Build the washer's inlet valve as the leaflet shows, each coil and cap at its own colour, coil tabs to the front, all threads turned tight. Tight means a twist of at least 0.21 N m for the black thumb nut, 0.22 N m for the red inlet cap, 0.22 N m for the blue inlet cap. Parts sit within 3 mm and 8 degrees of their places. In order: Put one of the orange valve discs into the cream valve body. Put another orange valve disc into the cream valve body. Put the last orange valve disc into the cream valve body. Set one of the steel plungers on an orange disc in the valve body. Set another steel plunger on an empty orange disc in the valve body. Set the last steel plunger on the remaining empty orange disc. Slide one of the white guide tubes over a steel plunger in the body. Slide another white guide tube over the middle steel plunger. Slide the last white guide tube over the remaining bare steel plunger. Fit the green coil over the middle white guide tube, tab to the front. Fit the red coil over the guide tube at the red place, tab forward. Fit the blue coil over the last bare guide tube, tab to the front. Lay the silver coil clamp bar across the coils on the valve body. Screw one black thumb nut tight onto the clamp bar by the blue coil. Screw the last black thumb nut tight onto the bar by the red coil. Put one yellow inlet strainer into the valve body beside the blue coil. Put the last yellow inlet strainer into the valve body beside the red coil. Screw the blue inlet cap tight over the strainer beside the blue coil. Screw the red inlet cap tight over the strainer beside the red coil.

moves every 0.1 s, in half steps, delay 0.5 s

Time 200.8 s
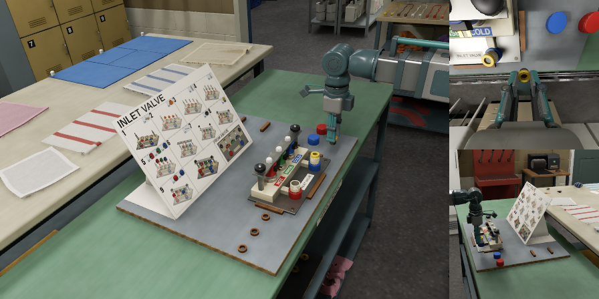C533 R566650492500600500553499585023e586594478

R420496401
R430498413
R441506428
R452518441
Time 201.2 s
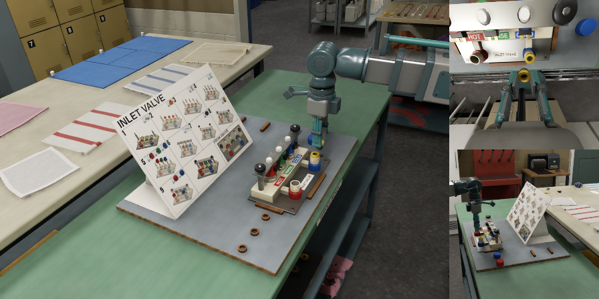C533 R550642473500600501553499585023e574588464

R469534462
R484546480
R494544494
R500536500
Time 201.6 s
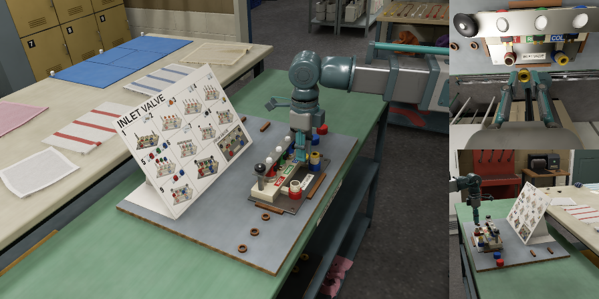C533 R537642457500600500553499585023e562587451

R500520500
hold
R500504500
hold
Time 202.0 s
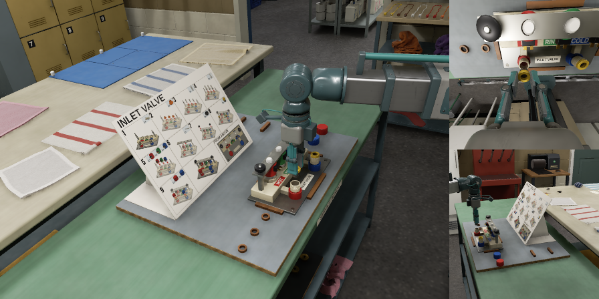C533 R532647451500600500553500585023e556590445

hold
hold
hold
R500504500
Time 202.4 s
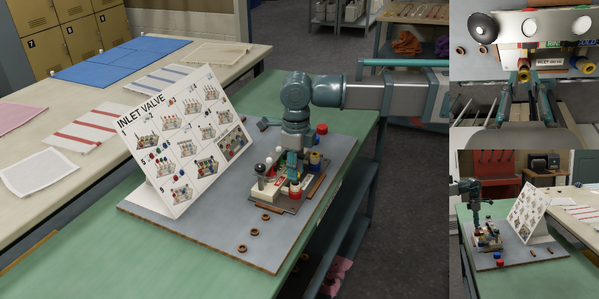C533 R532650451500600500553500585023e556594445

R500512500
R500522500
R500528500
R500528500
R500522500
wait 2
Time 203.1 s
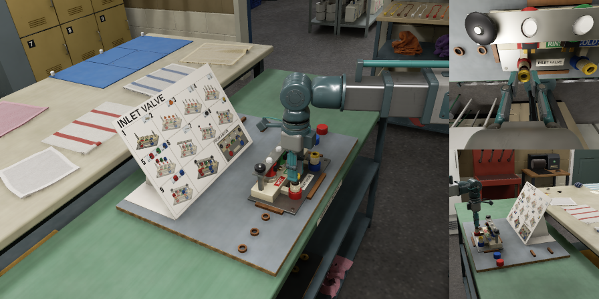C533 R532652451500600500553500585023e556595445

hold
R500500500500500500510
hold
hold
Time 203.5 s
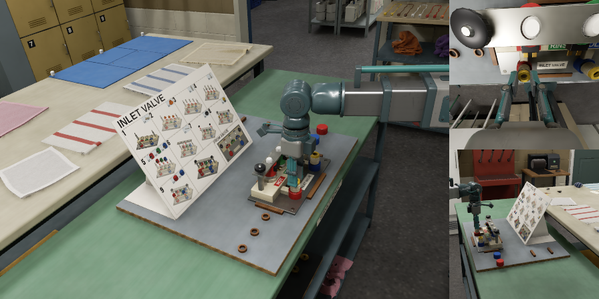C533 R532656451500600500553500585023e556598445

hold
hold
hold
R501476503
R501454507500496500516
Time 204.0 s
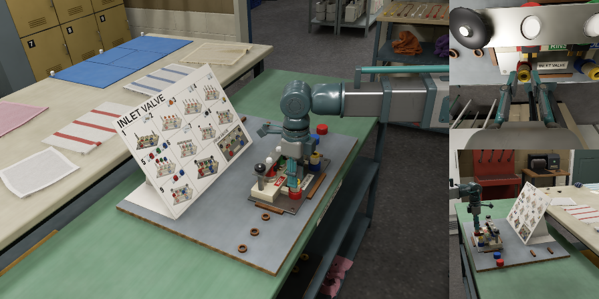C533 R532656451500600500553500585026e556599445

R507438524500484500500
R518438546500468500500
R530444578500444500500
R540450605500422500500
R546454624500408500500
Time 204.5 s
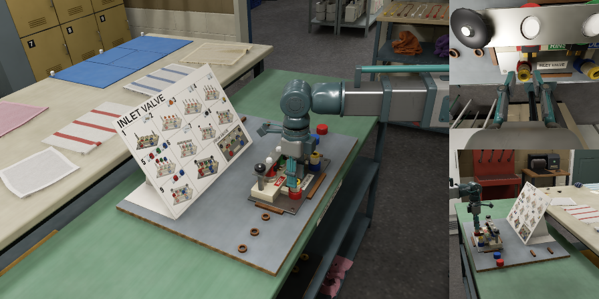C533 R532656451500600500553500585033e556598445

R547456629500402500500
R548458632500400500500
R548460632503400499500
R550472633503400499500
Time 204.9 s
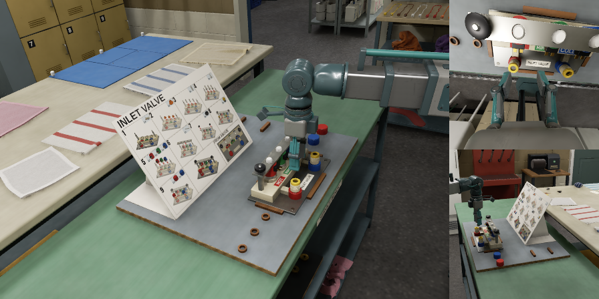C533 R535644459500600500535500594049e558590450

R550490633503400499500
R546522626500400500500
R544552618500402500500
R540574609500410500500
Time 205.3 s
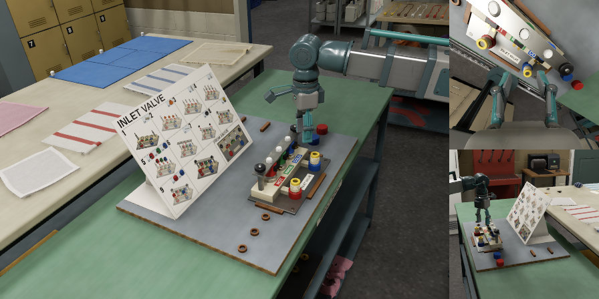C533 R543637480500600499481501598049e564584468

R536584596503424499500
R526588572503448499500
R518584546503470499500
R510570524
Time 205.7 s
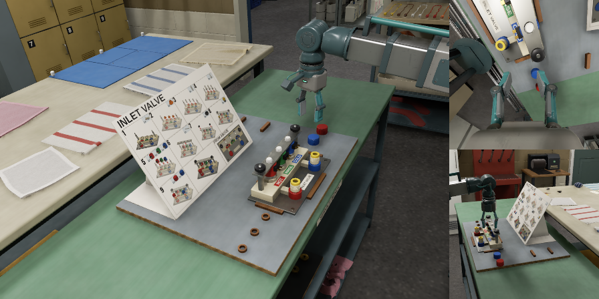C533 R550636501500600499432500573049e570582486

R505552512
R501530503
hold
hold
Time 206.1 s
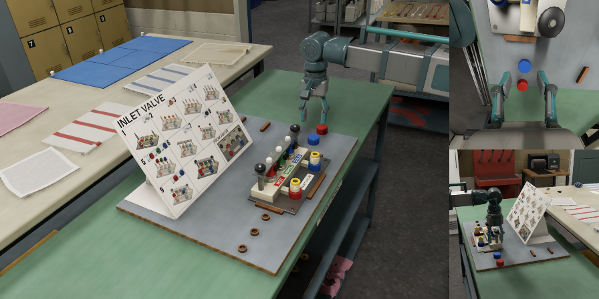C533 R556650516500600499409500541049e575592500

hold
hold
R500524500
R500546500
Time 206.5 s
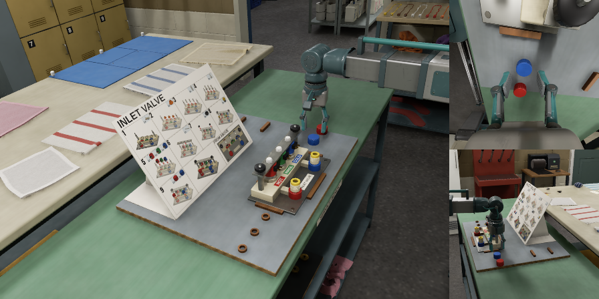C533 R557658518500600500407500538049e576600502

R500556500
R499546502
R500530500
R500516500500500500475
R500508500
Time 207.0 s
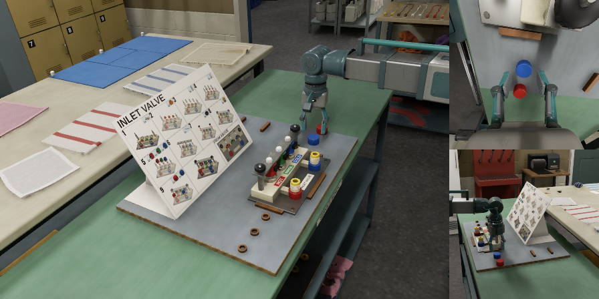C533 R557660518500600500407500538049e576601502

R500506500
hold
hold
hold
